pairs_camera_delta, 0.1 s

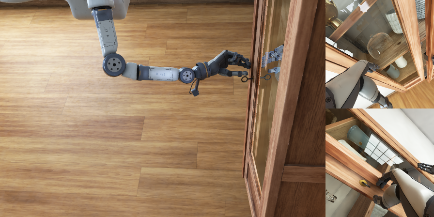R 303 -144 1541, 93 21 -31, 36 -72 59, 26, tips 15 26 125, 23 67 125, 6 67 125, -10 40 66, -22 39 60. L 272 -497 1569, 10 67 74, -99 -1 14, 96, tips 15 12 123, 21 -106 124, 4 -106 125, -13 -107 122, -28 -104 102. Camera 1999, -10 -67 -74

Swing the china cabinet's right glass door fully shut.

R: position x=+20 y=-2 z=-1 rotation rx=+0.0 ry=-0.1 rz=+0.0 grip=+1 thumb thumb_x=+0 thumb_y=+0 thumb_z=+0 index index_x=+1 index_y=+0 index_z=+0 middle middle_x=+0 middle_y=+0 middle_z=+0 ring ring_x=+0 ring_y=+0 ring_z=+0 little little_x=+0 little_y=+0 little_z=+0 | L: position x=+0 y=+0 z=+0
